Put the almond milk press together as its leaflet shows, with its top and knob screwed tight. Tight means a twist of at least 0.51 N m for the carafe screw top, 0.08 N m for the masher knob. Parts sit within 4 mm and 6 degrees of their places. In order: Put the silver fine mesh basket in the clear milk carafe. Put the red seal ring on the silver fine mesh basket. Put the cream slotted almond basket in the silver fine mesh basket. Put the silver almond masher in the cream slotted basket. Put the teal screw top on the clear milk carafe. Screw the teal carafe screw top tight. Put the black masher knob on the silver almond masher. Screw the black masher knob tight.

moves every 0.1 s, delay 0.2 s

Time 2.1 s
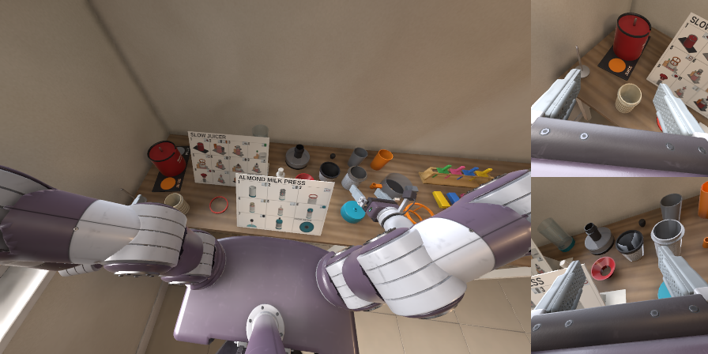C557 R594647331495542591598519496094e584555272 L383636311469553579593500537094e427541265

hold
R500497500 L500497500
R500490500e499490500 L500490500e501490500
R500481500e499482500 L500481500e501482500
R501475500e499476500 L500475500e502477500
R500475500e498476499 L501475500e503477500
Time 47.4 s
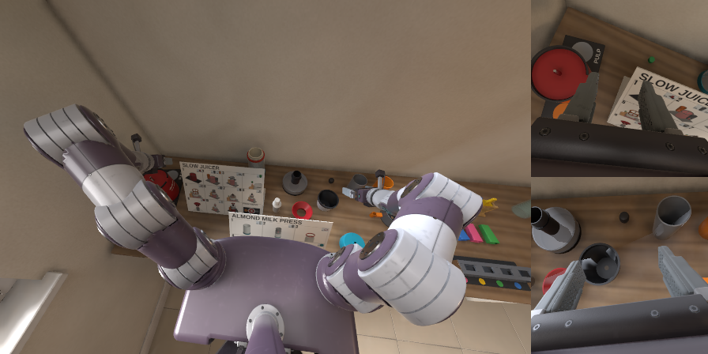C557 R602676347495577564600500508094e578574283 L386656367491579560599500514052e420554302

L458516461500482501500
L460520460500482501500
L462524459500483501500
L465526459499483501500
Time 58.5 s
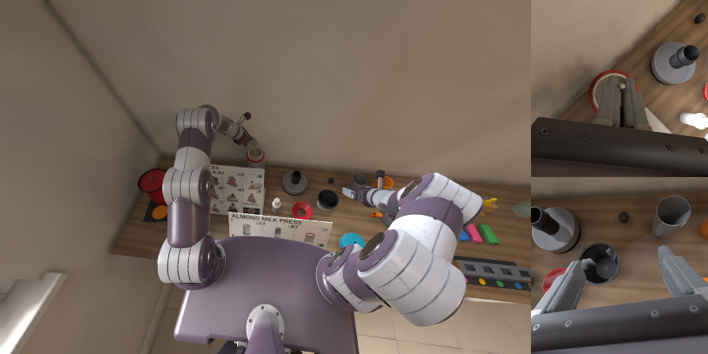C557 R602677346495577564600500508094e577574282 L487671411553579532552500414008e455581339

L499516498
L500511498
L500505499
hold
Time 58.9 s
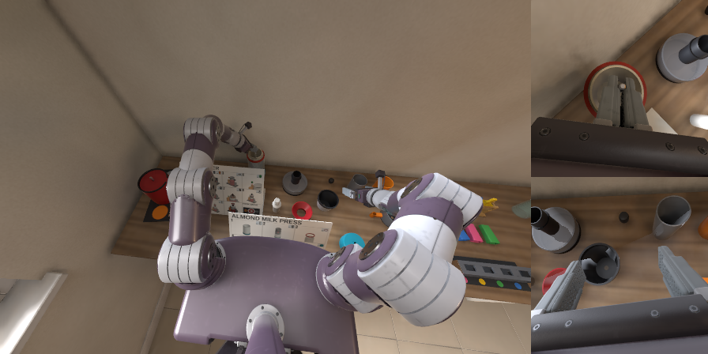C557 R602677346495577564600500508094e577574282 L487683411553579532552500414008e455589342

hold
hold
L499499498500500499540
L499499498500500499540
L499499499500500500540
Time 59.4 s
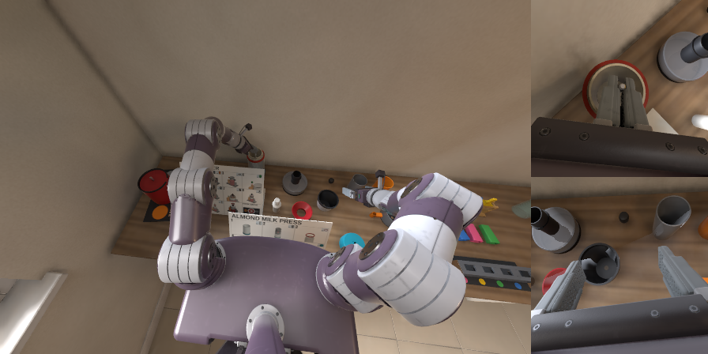C557 R602677346495577564600500508094e577574282 L487685411553579532552500414008e455591342

L500499499500500500514
L500499499
hold
L496493496
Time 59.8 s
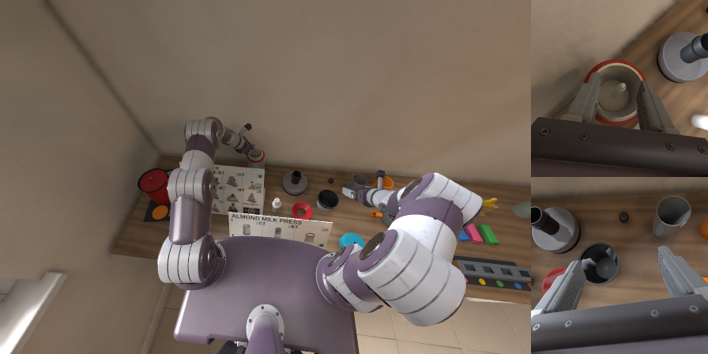C557 R602677346495577564600500508094e577574282 L487685411553578532552500414050e455591342

L490483492
L490472487500499500500
L495464481
L504459476500498500500
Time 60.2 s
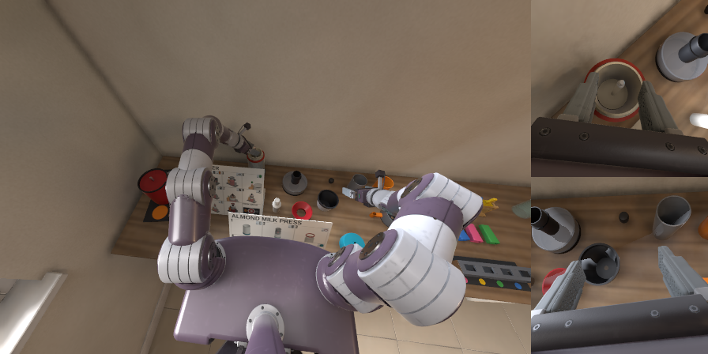C557 R602677346495577564600500508094e577574282 L485682409553578532552500414052e454588341

L513456473500497499500
L520456469500497499500
L523459466500498499500
L524464463500498499500
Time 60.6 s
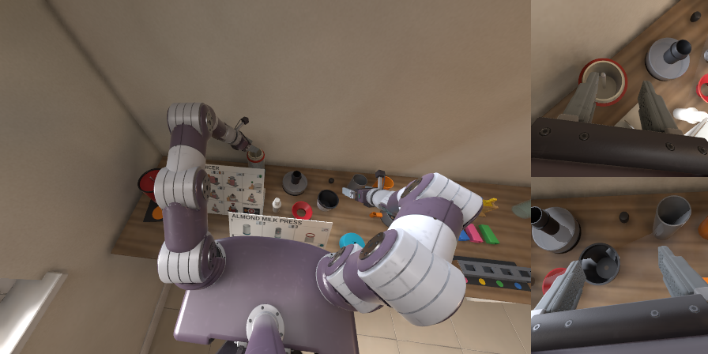C557 R602677346495577564600500508094e578574282 L486666401553578535555500416052e455570333

L526469461499500499500
L524476463
L520483469499501499500
L513490479500501499500
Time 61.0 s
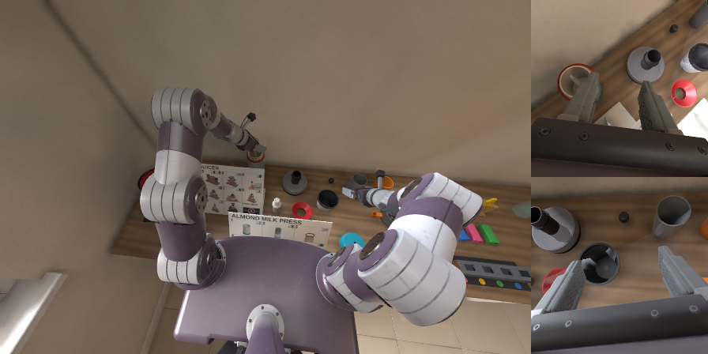C557 R602677347495577564600500508094e577574283 L496650387552577537558500418052e461554319

L506496490
hold
hold
hold
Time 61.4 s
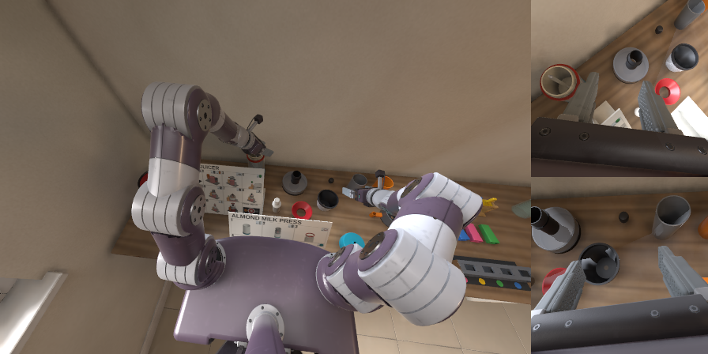C557 R601677347495577564600500508094e577574283 L502646378553576537557500418052e463549313

B501500497
B503500489
B505499476
B508498463
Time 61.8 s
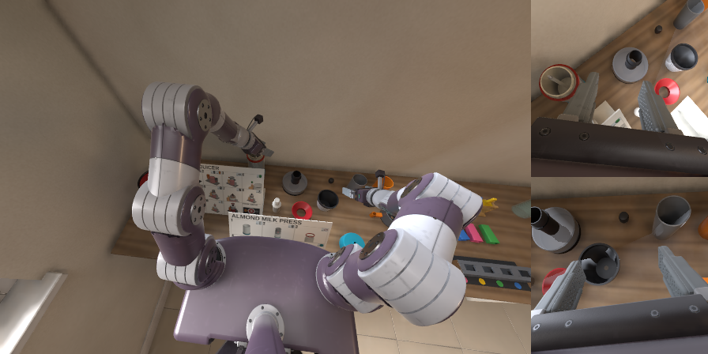C557 R602677347495577564600500508094e577574283 L502646378553576536557500418052e463549312

B511498452
B513498442
B514497433
B516496427
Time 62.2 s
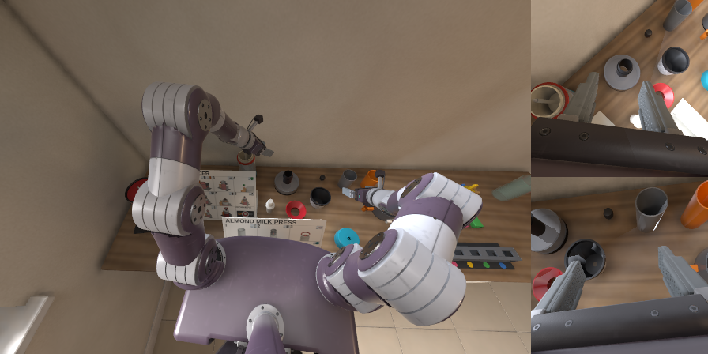C557 R602676347495577564600500508094e578574283 L502646378553576536557500418052e463549313

B517496423
B517496421
B517496421
B517497424
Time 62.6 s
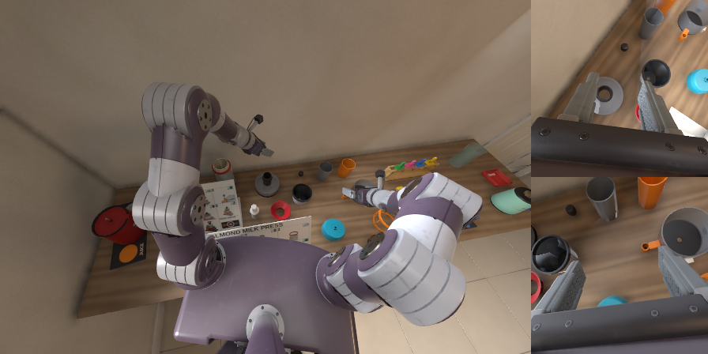C557 R602677347495577564600500508094e578574283 L502646378553577536557500418052e463549313

B516497428
B514497435
B512497444
B510498455
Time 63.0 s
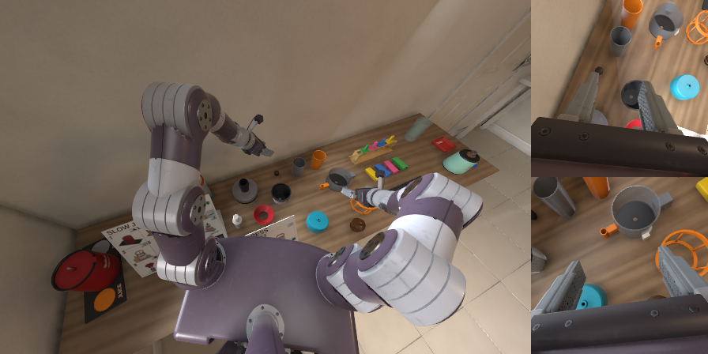C557 R601677346495577564600500508094e577574283 L502646378553577536557500418052e463549312

B508499466
B505500479
hold
hold
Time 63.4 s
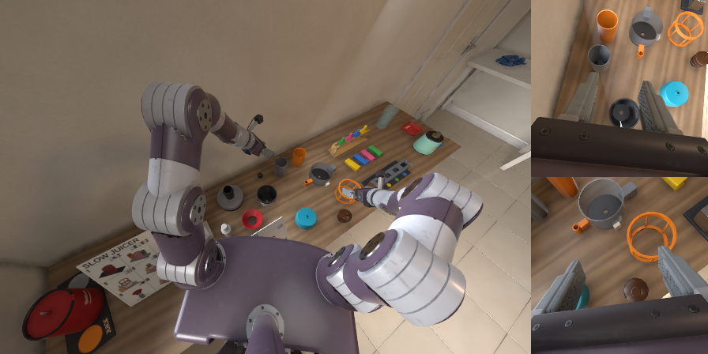C557 R601677346495577564600500508094e577574282 L502646378553577536557500418052e463549312

hold
hold
hold
L501501499500501500504
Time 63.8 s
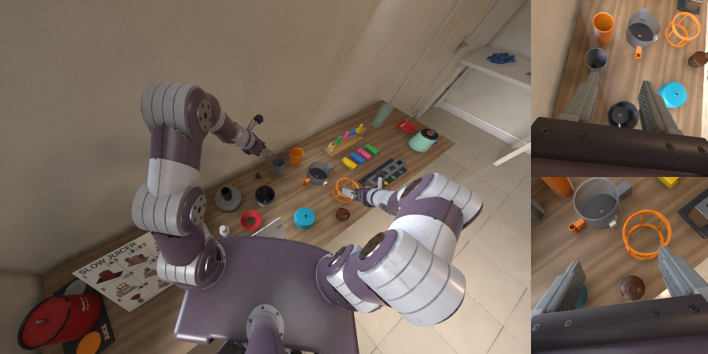C557 R602677347495577564600500508094e577574283 L502646378553577536557500418052e463549312

L509509498500504500500
L519518496500508500500
L529528494500512500500
L536535492500515499500
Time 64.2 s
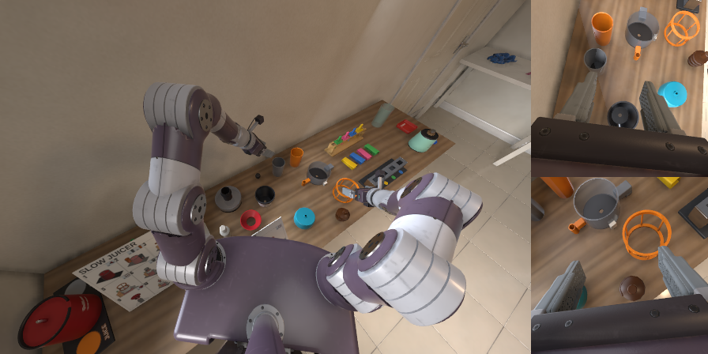C557 R602677347495577564600500508094e577574283 L503647378554577535554500416056e464550314

L538538491501517499500
L538538489501518499500
L536539486501518499500
L533540482501518499500
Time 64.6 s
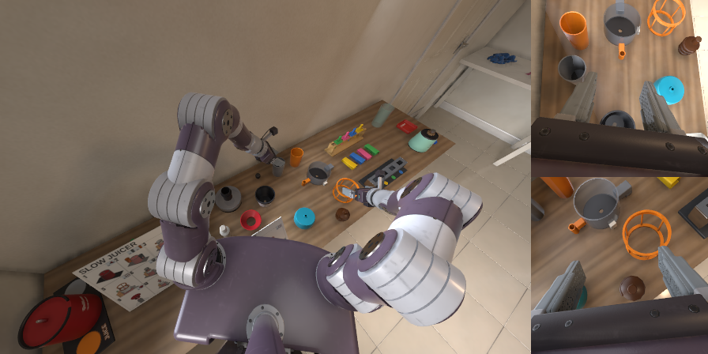C557 R601677347495577564600500507094e577574283 L518661375560577523536499407056e471561323

L530540478501517499500
L528541474500517499500
L525541470500518499500
L521540468501518499500
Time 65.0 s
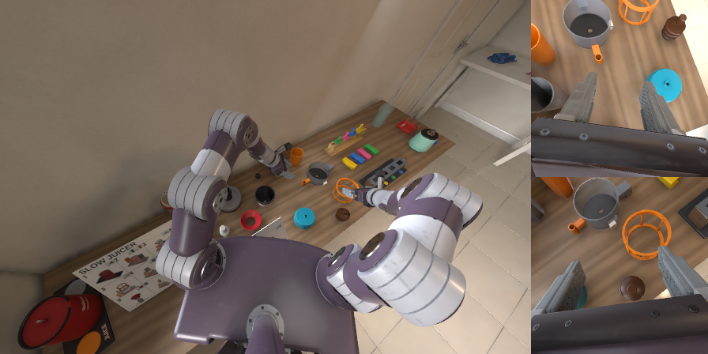C557 R601677347495577564600500507094e577574283 L532678368564576507511500401056e480576329

L518539465501517499500
L515539462500517499500
L512538461500517500500
L511536462500516500500
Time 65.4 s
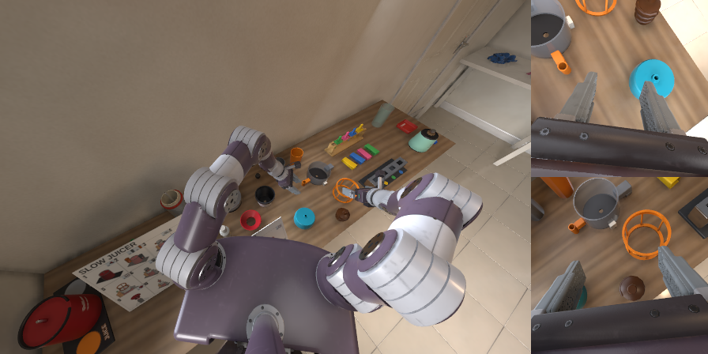C557 R601677347495577564600500507094e577574283 L542696356564576490485500401056e488591331

L509530468501513499500
L506522476501509499500
L503511487500505499500
L500503495
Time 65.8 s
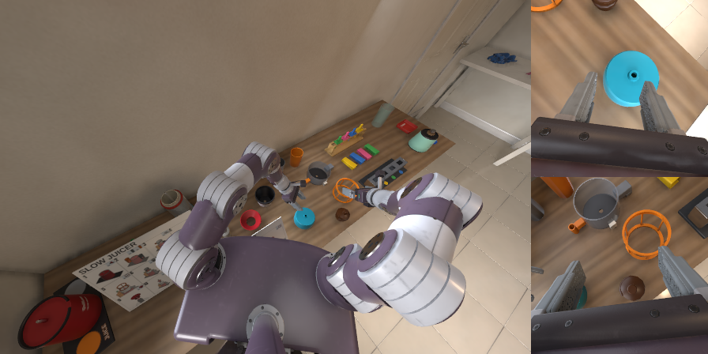C557 R601677347495577564600500507094e577574283 L547711341561576476463500407056e495604330

L499499499500500500500
hold
L500500498
L504505493
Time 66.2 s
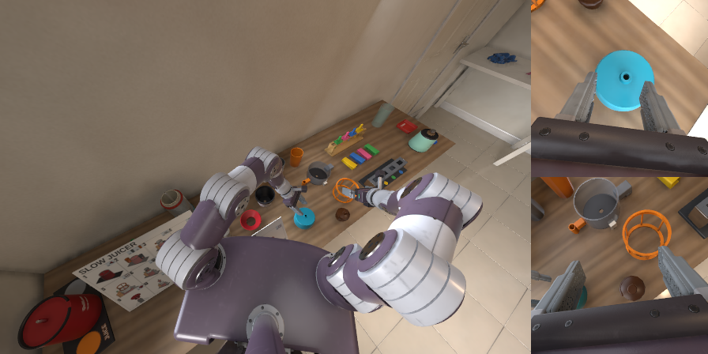C557 R601677347495577564600500508094e577574283 L548714337560575473459500409056e497607329

L507511487
L509514486
L509513488
L509512491
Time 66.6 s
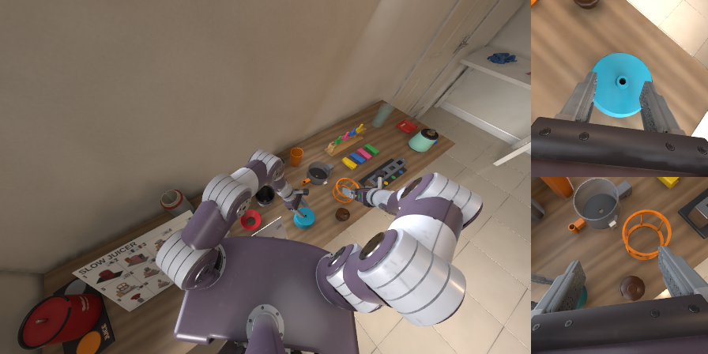C557 R601677347495577564600500508094e577574283 L550717334560576473459500409056e498609328

L508511493
L505507496
hold
hold
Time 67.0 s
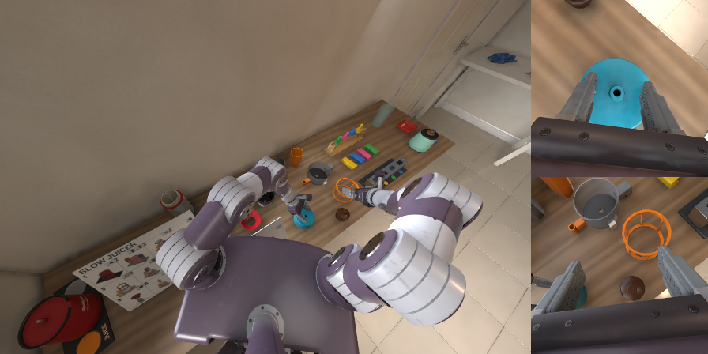C557 R601677347495577564600500508094e577574283 L554723331560576473459500409056e502615326

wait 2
L499499500500500500460
L499499500500500500460
L499499499500500500460
L499499499500500500481
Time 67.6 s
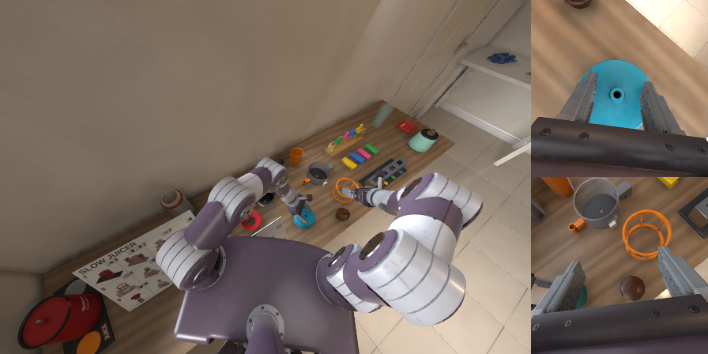C557 R601677347495577564600500508094e577574283 L554723331560576473459500409047e502616325

hold
hold
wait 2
L499486499
L498473500
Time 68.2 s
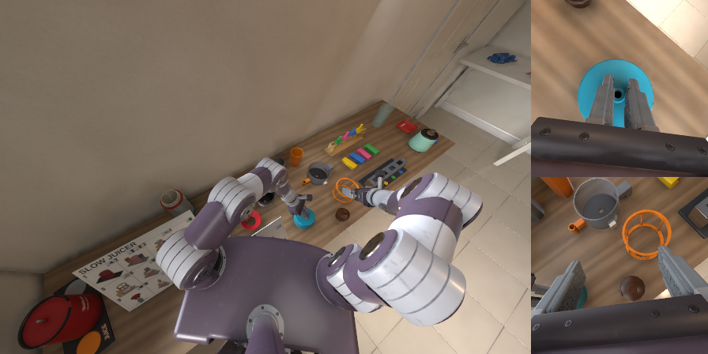C557 R601677347495577564600500508094e577574283 L554723331560576473459500409018e502616325

L496462503500498500500
L494456507500496500500
L491451510500494500500
L489448513500493500500
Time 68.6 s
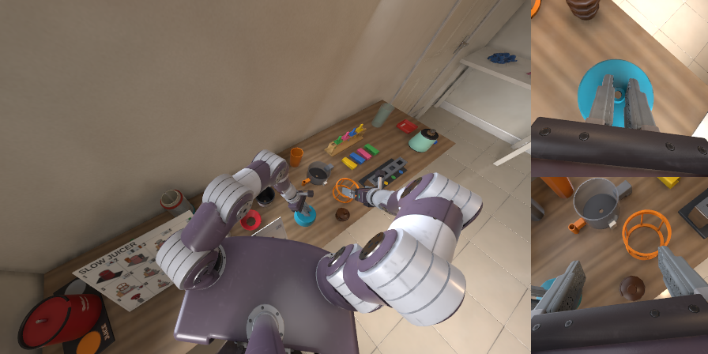C557 R601677347495577564600500508094e577574283 L554711332560576475462500408018e501606325

L488447514499492500500
L488447514499492500500
L488447514500492500500
L488446514500493500500
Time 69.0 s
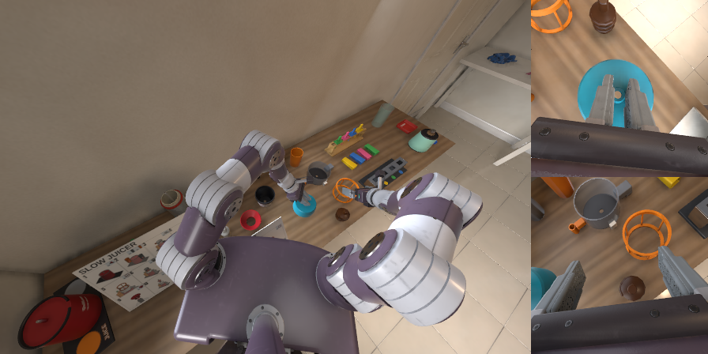C557 R601677347495577564600500508094e577574283 L550690338563576482472500404018e496587324

L487446515500493500500
L485448514499492500500
L480450515499491500500
L475453514500490500500
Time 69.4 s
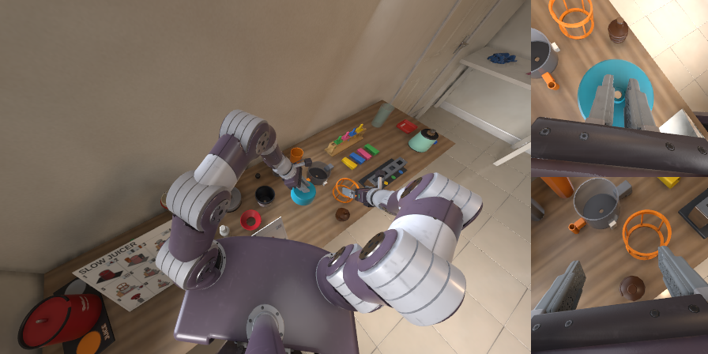C557 R601677347495577564600500508094e577574283 L545669345564576490483501401018e488568320

L468460513500489500500
L464468512500486500500
L459476511500484500500
L455482510500482500500
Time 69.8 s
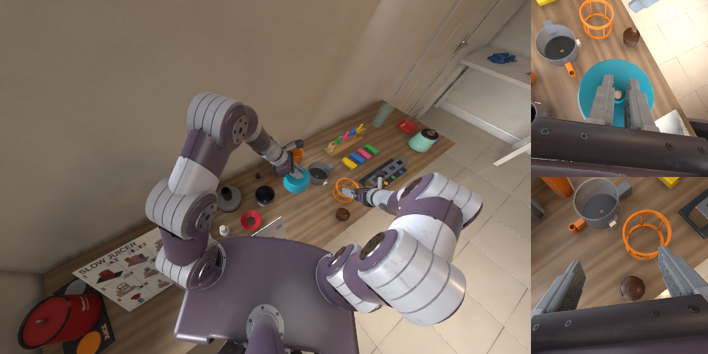C557 R601677347495577564600500508094e577574283 L534651351566575499499500400018e478554313

L450489508500481500500
L447494507500481501500
L444497506500482501500
L443499506500482501500
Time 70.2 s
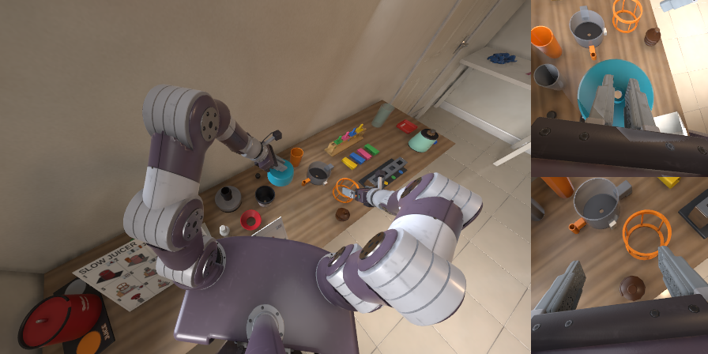C557 R601677347495577564600500508094e577574283 L515645355564575517525500403018e468546306

L442500506500481500500
L442500505499481501500e479495492
L442499504500481501500e480495491
L442500502500481501500e481496490
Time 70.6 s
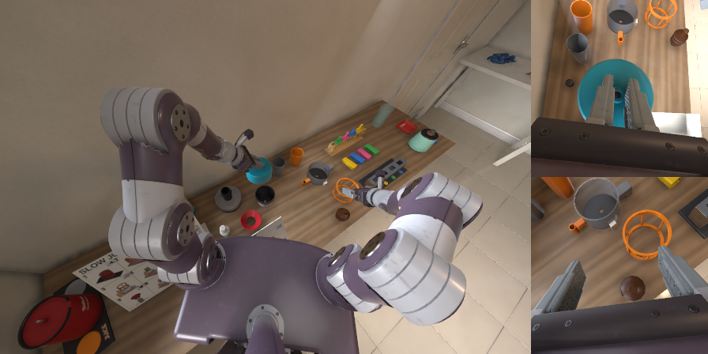C557 R602677347495577564600500508094e577574283 L492644358558575533549500413018e458543301

L442500499500481501500e482498489
L443499497500481501500e483498488
L446500495500480501500e485498488
L448500494500480501500
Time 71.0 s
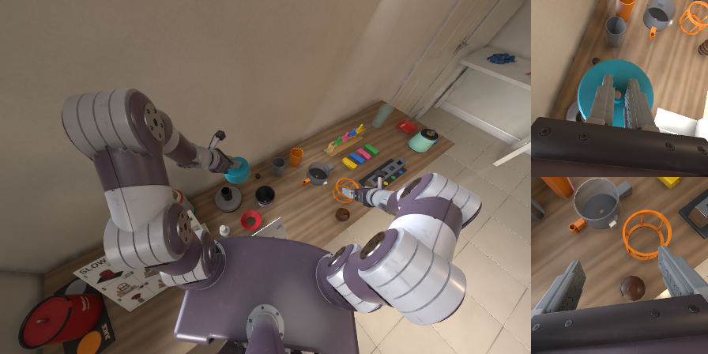C557 R602677347495577564600500508094e578575283 L469645358547575546570500429018e450542297

L449499492499481501500
L449499490499481500500
L450500488500480500500
L450500487500480501500
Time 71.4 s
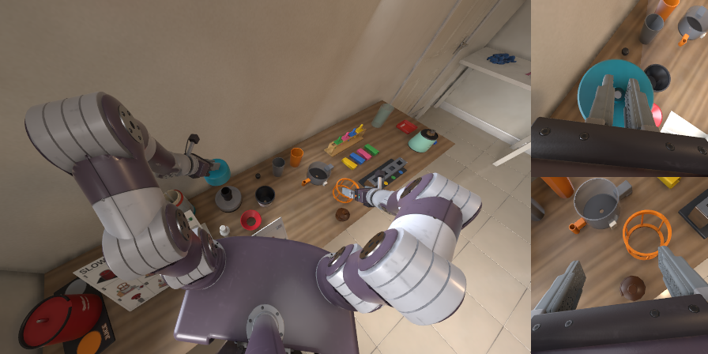C557 R602677347495577564600500508094e578575283 L447644356533575557587500450018e444541292

L450500486500481501500
L451499486499481501500
L457499488499483501500
L467499490500487501500
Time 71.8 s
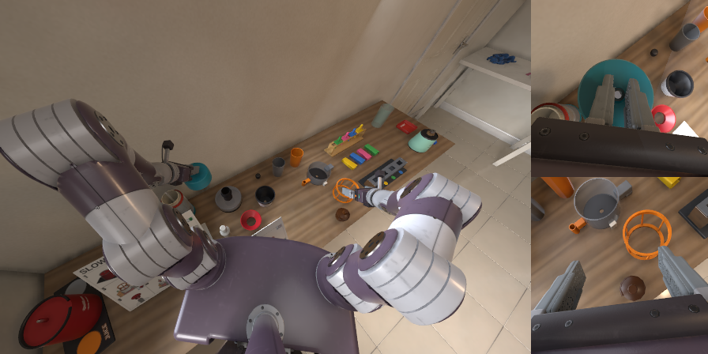C557 R602677347495577564600500508094e578575283 L427645351516575564597500476018e439541287

L482500494500493501500
L493499497
L499499499500499500500
hold
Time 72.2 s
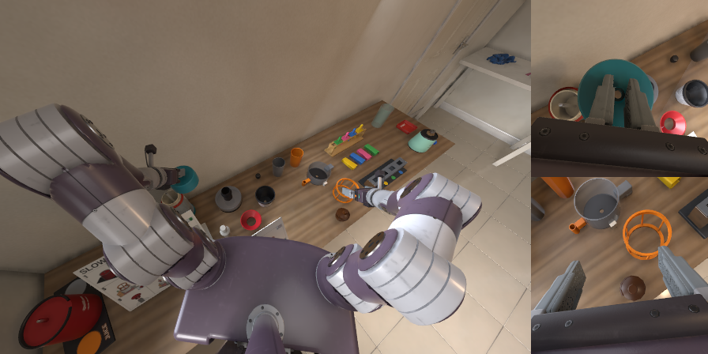C557 R602677347495577564600500508094e578575283 L416645348506576565600500491018e437541285

hold
L488505498
L476511496
L466515495
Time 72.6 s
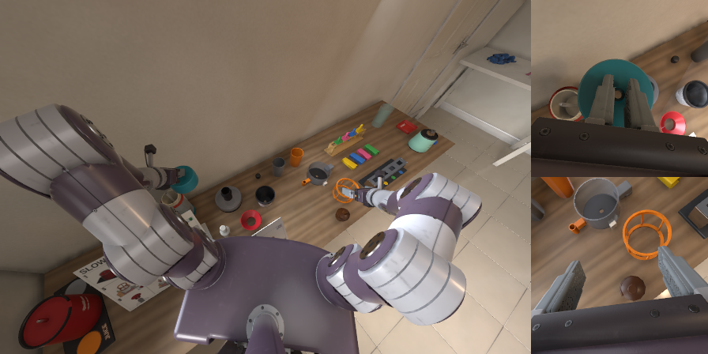C557 R602677347495577564600500508094e578575283 L415645348506576565600500491018e437541285

L462517495499500500500
L460519494
L461519494
L467523494
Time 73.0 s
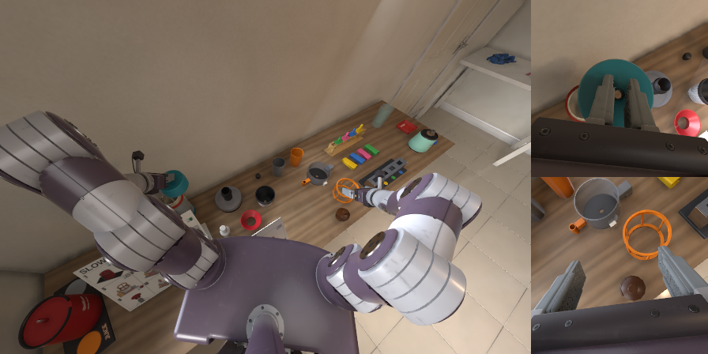C557 R602677347495577564600500508094e578575283 L402652346507576565600499490018e426546288

L475527496
L486530497
L495531498
L499525499499499501500
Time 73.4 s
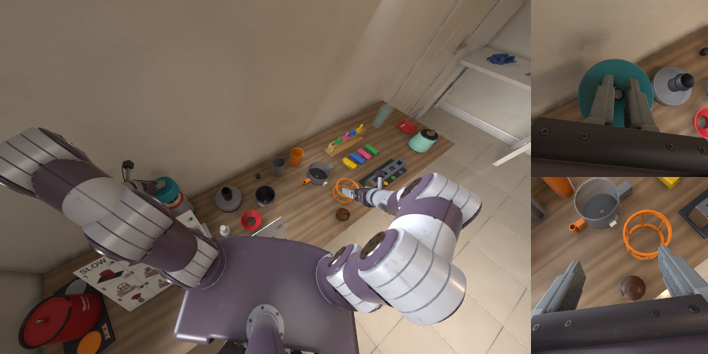C557 R602677347495577564600500508094e578575283 L389662345507576565600499490018e413555291

L501517499
L501512499
L501511498
L500510499
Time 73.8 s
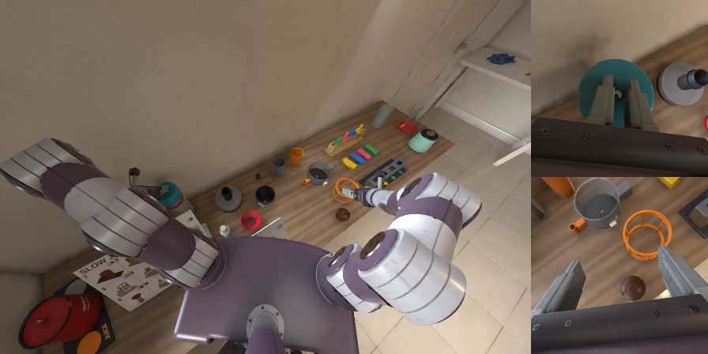C557 R602677347495577564600500508094e578575283 L389672344506577564600500491018e408563293

L500509499
L501509500
L500509500
L501509499
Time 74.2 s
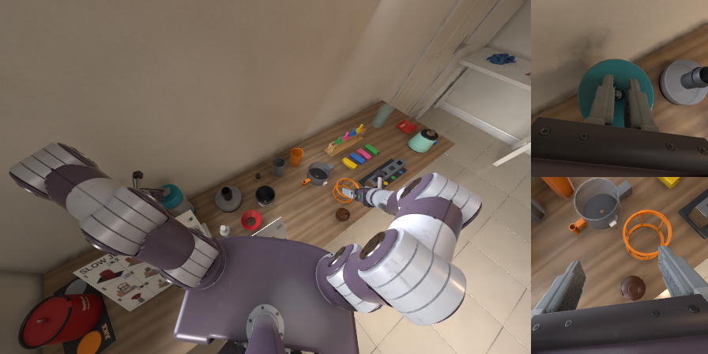C557 R602677347495577564600500508094e578575283 L389677344506577564600500491018e406567294

L501510499
L500510499
L500509499
L500505499
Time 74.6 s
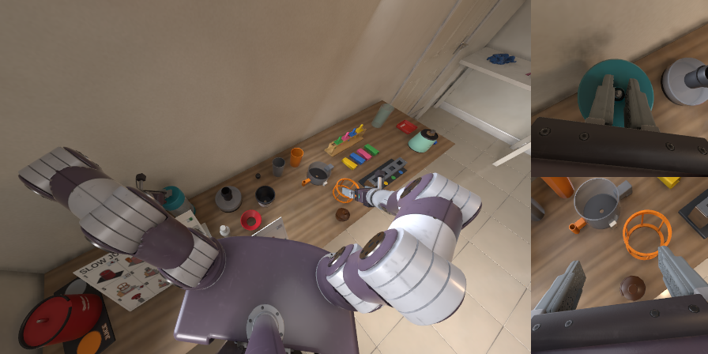C557 R602677347495577564600500508094e578575283 L389682345506577564600500491018e404571295

hold
hold
hold
L500501499500500500515
L500500499
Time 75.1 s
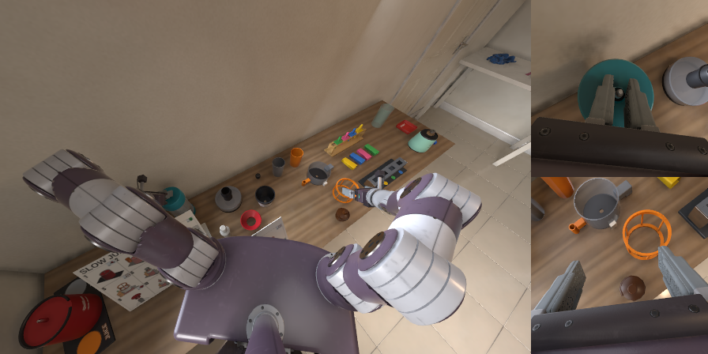C557 R602677347495577564600500508094e578575283 L388683345506576564600500491018e403573296

hold
L501498499499501501540
L502497499495504501540
L503495498490508502520
